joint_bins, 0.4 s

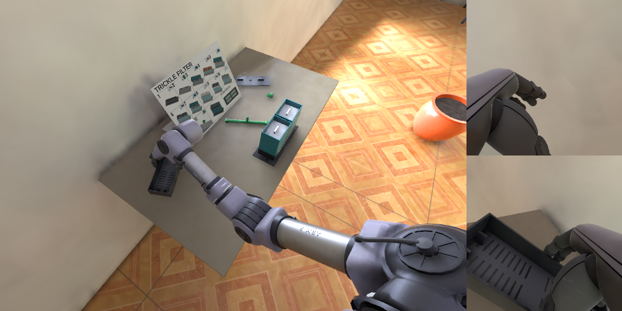R joints 37 -5 69 16 -75 -33, 661 -165 886, 1 0 -100, 82 58 1, 75, tips 15 4 125, 25 93 126, 5 93 125, -12 41 58, -27 39 53. L joints 9 26 129 0 -86 23, 502 409 1070, 29 21 -93, -91 -25 -34, 96, tips 15 12 123, 26 -105 124, 5 -106 125, -16 -106 122, -40 -102 103. Torso joints 477. Base. Head -46 57. Camera 208 -50 1577, 38 -39 -84, -72 -70 0

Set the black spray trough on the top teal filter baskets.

125 130 148 129 112 132 159 128 128 128 128 128 128 128 128 128 128 129 126 128 129 127 128 128 128 128 128 128 255 128 128 128 128 128 128 128 128 128 128 128 128 128 128 128 128 128 128 128 128 128
